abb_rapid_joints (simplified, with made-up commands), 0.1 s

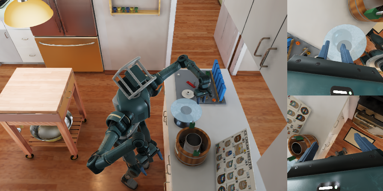R joints 130 77 -84 110 -80 107 -125, 390 -380 371, 42 0 -91, -32 -94 -15, 110. L joints 129 56 -108 101 112 -96 2, 442 276 278, 7 -3 -100, -66 -75 -3, 34. Torso joints 451. Base. Camera 617 -874 1507, -34 59 -73, 87 50 0
T_ROB_R: MoveAbsJ [129.6,76.7,-84.4,109.6,-79.8,107.4,-124.8], v10, fine, tool0;
T_ROB_R: g_MoveTo 110.0;
T_ROB_L: MoveAbsJ [128.6,55.5,-108.4,101.2,111.7,-95.7,2.2], v10, fine, tool0;
T_ROB_L: g_MoveTo 33.7;
Set_torso [451.4];
Set_base [0.0,0.0,0.0];

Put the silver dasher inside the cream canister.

T_ROB_R: MoveAbsJ [129.4,77.0,-84.5,109.9,-79.9,107.2,-124.8], v20, fine, tool0;
T_ROB_L: MoveAbsJ [129.2,62.7,-109.0,100.1,108.4,-98.3,-1.8], v400, fine, tool0;
Set_torso [453.9];
